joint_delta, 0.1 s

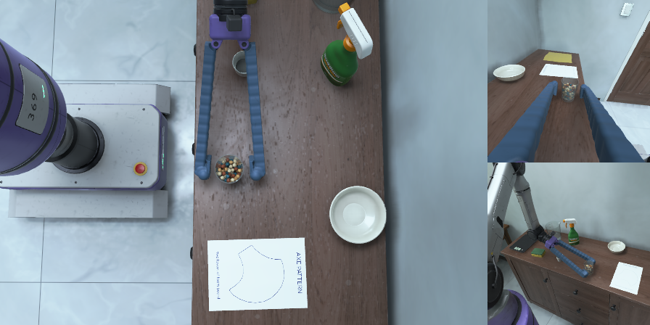R joints -24 60 119 -65 63 -1, 549 -135 45, -1 -89 -45, -100 1 0, 83. Torso joints 201. Camera 573 -230 997, 0 11 -99, 100 0 1

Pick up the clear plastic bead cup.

R503501504493497506500
